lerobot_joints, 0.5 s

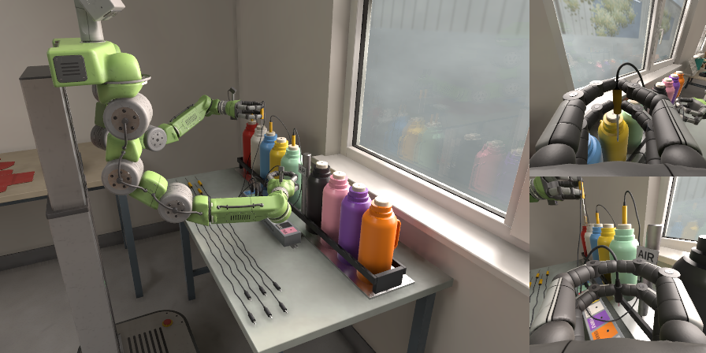R joints 16 -13 53 48 116 -87 24, 602 -100 219, 54 84 0, 84 -54 0, 0, tips 19 -6 129, 18 4 130, -18 10 128, -18 -10 128. L joints 25 -15 79 47 105 -83 45, 646 202 397, 73 -69 -2, -69 -72 -2, 2, tips 18 7 146, 18 -10 146, -18 -13 147, -18 12 146. Torso joints 690. Base. Camera -20 -1279 791, 39 83 -39, 91 -42 -1
{"right_j1.pos": 16.5, "right_j2.pos": -13.3, "right_j3.pos": 53.2, "right_j4.pos": 48.3, "right_j5.pos": 116.1, "right_j6.pos": -87.5, "right_j7.pos": 23.7, "right_grip.pos": 0, "right_thumb_x.pos": 18.6, "right_thumb_y.pos": -6.2, "right_thumb_z.pos": 129.4, "right_index_x.pos": 18.4, "right_index_y.pos": 4.1, "right_index_z.pos": 129.7, "right_middle_x.pos": -18.4, "right_middle_y.pos": 10.1, "right_middle_z.pos": 128.4, "right_ring_x.pos": -18.4, "right_ring_y.pos": -10.3, "right_ring_z.pos": 128.5, "left_j1.pos": 24.9, "left_j2.pos": -15.5, "left_j3.pos": 79.2, "left_j4.pos": 46.7, "left_j5.pos": 104.9, "left_j6.pos": -83.3, "left_j7.pos": 45.0, "left_grip.pos": 1, "left_thumb_x.pos": 18.3, "left_thumb_y.pos": 7.4, "left_thumb_z.pos": 146.5, "left_index_x.pos": 18.4, "left_index_y.pos": -10.1, "left_index_z.pos": 146.3, "left_middle_x.pos": -18.4, "left_middle_y.pos": -12.6, "left_middle_z.pos": 146.5, "left_ring_x.pos": -18.4, "left_ring_y.pos": 12.3, "left_ring_z.pos": 146.4, "t1.pos": 689.6, "forward.pos": 0.0, "left.pos": 0.0, "turn_left.pos": 0.0}

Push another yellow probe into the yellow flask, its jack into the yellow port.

{"right_j1.pos": 16.5, "right_j2.pos": -13.4, "right_j3.pos": 53.1, "right_j4.pos": 48.4, "right_j5.pos": 116.3, "right_j6.pos": -87.4, "right_j7.pos": 23.4, "right_grip.pos": 0, "right_thumb_x.pos": 18.5, "right_thumb_y.pos": 13.7, "right_thumb_z.pos": 113.0, "right_index_x.pos": 18.4, "right_index_y.pos": -26.0, "right_index_z.pos": 102.3, "right_middle_x.pos": -18.4, "right_middle_y.pos": -18.8, "right_middle_z.pos": 105.4, "right_ring_x.pos": -18.4, "right_ring_y.pos": 18.8, "right_ring_z.pos": 105.4, "left_j1.pos": 10.0, "left_j2.pos": -17.0, "left_j3.pos": 79.8, "left_j4.pos": 48.1, "left_j5.pos": 78.4, "left_j6.pos": -49.3, "left_j7.pos": 42.6, "left_grip.pos": 0, "left_thumb_x.pos": 18.2, "left_thumb_y.pos": 1.1, "left_thumb_z.pos": 143.4, "left_index_x.pos": 18.4, "left_index_y.pos": -1.2, "left_index_z.pos": 142.1, "left_middle_x.pos": -18.4, "left_middle_y.pos": -2.3, "left_middle_z.pos": 142.7, "left_ring_x.pos": -18.4, "left_ring_y.pos": 1.8, "left_ring_z.pos": 142.5, "t1.pos": 689.6, "forward.pos": -0.1, "left.pos": -0.1, "turn_left.pos": 0.0}
